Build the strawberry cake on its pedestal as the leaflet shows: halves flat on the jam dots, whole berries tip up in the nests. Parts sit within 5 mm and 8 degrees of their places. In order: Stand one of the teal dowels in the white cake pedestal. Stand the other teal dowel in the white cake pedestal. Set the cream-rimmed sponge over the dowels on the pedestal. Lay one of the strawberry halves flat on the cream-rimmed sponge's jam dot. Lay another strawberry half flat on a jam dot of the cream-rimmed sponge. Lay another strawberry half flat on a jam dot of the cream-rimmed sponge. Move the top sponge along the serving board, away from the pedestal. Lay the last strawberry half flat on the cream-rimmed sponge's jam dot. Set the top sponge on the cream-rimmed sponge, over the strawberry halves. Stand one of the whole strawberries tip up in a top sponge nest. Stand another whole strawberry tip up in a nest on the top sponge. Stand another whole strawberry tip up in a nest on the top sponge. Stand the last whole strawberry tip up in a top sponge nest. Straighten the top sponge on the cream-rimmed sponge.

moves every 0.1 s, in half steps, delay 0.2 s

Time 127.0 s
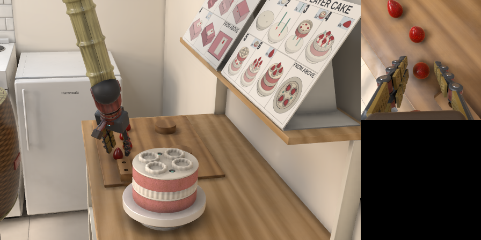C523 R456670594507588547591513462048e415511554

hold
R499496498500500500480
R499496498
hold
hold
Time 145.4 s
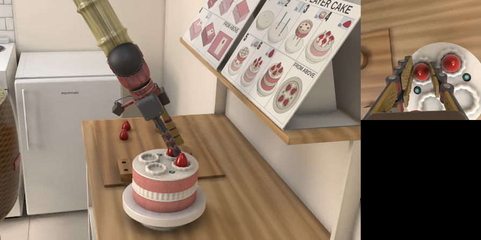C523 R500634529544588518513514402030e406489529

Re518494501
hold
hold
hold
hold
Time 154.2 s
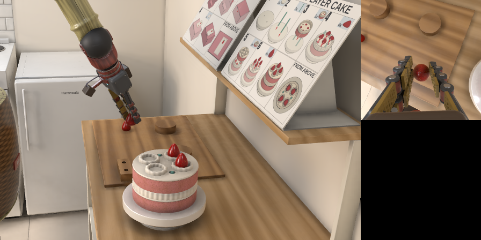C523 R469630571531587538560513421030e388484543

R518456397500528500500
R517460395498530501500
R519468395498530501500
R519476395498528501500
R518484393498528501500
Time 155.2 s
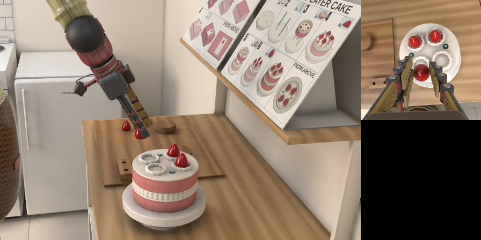C523 R480617516545587519514514402030e384476528

R504500472
R499498492
R496496502497502499500
R496496502
hold
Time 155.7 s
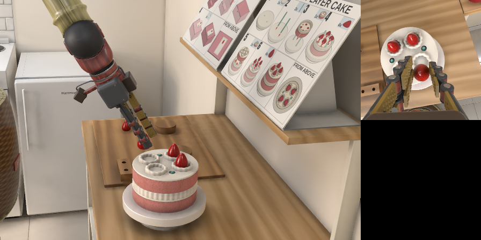C523 R482617506547587515506514401030e386477523

hold
hold
R499498503
hold
R497498503
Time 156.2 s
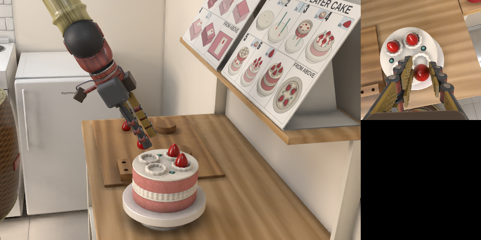C523 R482617506547587514506513401030e386477524

hold
hold
hold
R506510504
R516526506
R523540508501500502500
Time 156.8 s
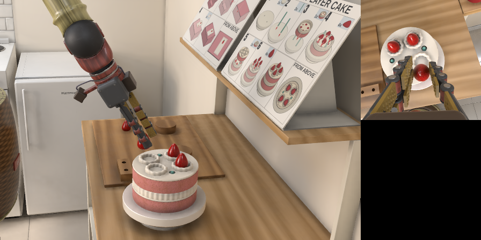C523 R482617506547587514506513401030e386477524

R525544509
R518538507
R509528507
R503516503
R499514503
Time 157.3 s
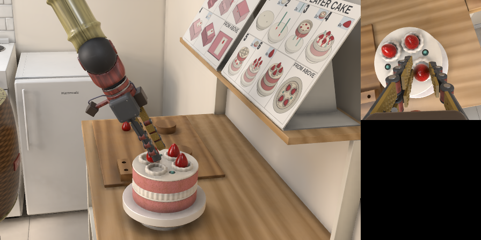C523 R488628508545588515505514401030e395484522

R498514501
R499516503500500500512
R500508500
hold
hold
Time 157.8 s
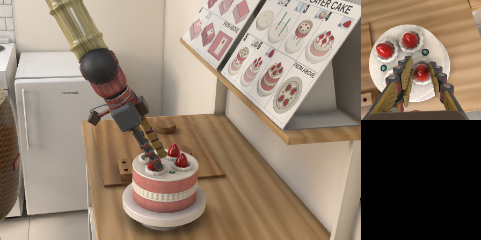C523 R489633509546588514506513401030e397489522

R496496502
hold
hold
hold
hold
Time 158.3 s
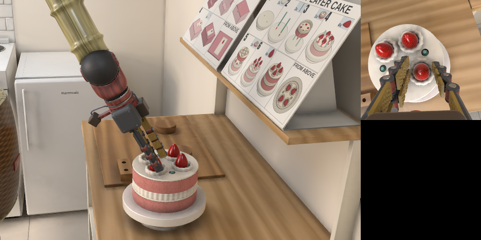C523 R489633509546588514506513401042e397489522

R488478498
R480456498
R471432503499498498500
R464424517499494498500
R467444555500488500500
R474476593501482502500
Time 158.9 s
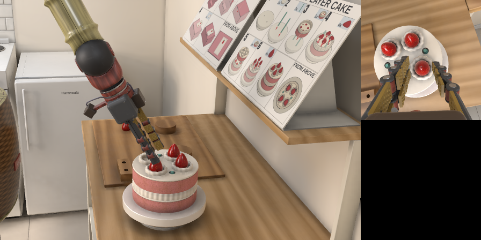C523 R485624509547587515507513401042e388480524

R480498613501476502500
R481502614500474500500
R476506612502474499500
R475510610502476499506
R474518609502474499500
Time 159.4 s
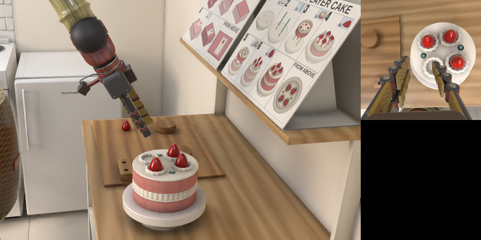C523 R479619531543588521522512403042e383478532

R476526608502474499500
R478530607503474501500
R478530607503474501500
R475532606502474499500
R475532606502474499500
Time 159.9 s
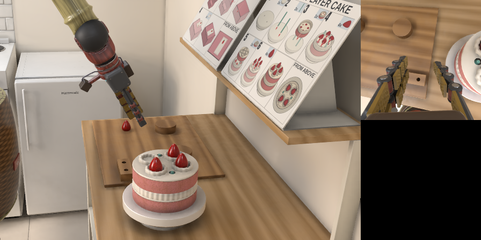C523 R473625560537588530544512411048e383481540

R475530606504474498500
R475528606504474498500
R474530604502476499500
R476530603502476499500
R477530605503476501500
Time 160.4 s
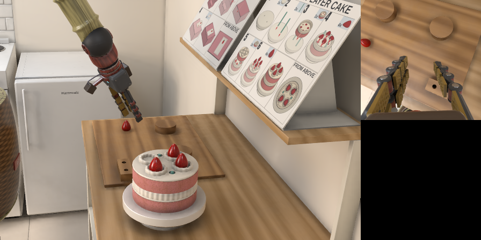C523 R467634589529587539563513423048e385489549

R477530605503476501500
R477530605504476498500
R474530604504478498500
R474528604504480498500
R476532603502480499500
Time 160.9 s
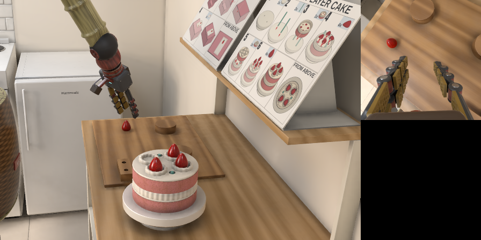C523 R461644617520588544578513438048e391498561

R480542597502482499500
R487550588502486499500
R492548560503492501500
R497538534504496498500
R498520512504498498500
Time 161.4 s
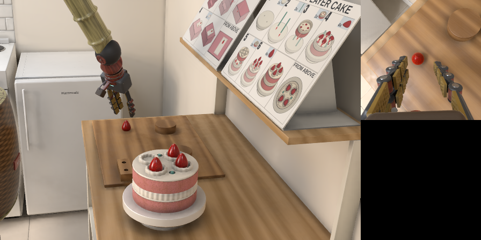C523 R456655644513588546587513452048e396509576

hold
R498496496
hold
hold
hold
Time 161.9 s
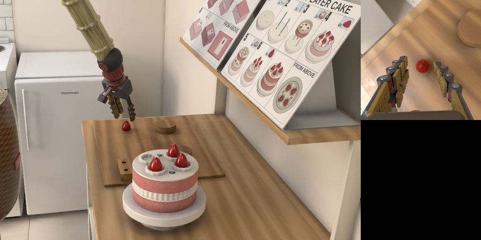C523 R455661649512587548588513454048e398515578

R501510502
R502524504
R503534507
R505530511
R502524510
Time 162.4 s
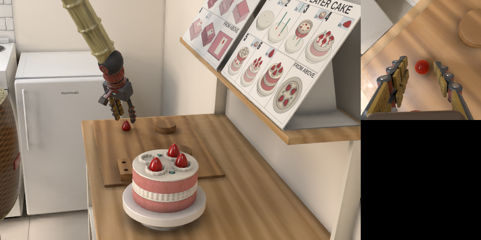C523 R456664649512587548588513454048e399518579

R499516507
R497506503
hold
hold
R498496496500500500480
